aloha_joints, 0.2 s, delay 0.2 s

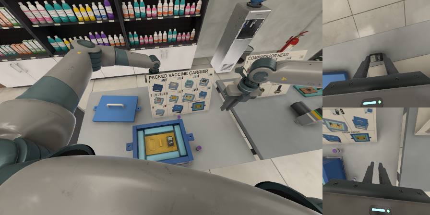R joints 103 54 -117 123 -93 71 -122, 502 -287 177, 0 0 -100, 15 -99 0, 18. L joints 83 24 -112 75 90 -64 -113, 685 163 25, 0 0 -100, 24 -97 0, 49. Torso joints 763. Base. Camera 125 11 693, 52 10 -85, 18 -98 0
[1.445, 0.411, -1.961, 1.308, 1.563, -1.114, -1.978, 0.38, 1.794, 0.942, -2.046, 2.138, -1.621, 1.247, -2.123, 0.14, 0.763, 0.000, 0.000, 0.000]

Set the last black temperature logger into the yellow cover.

[1.618, 0.464, -1.919, 1.437, 1.654, -1.251, -1.948, 0.33, 1.797, 0.943, -2.045, 2.140, -1.618, 1.249, -2.124, 0.14, 0.761, 0.000, 0.000, 0.000]
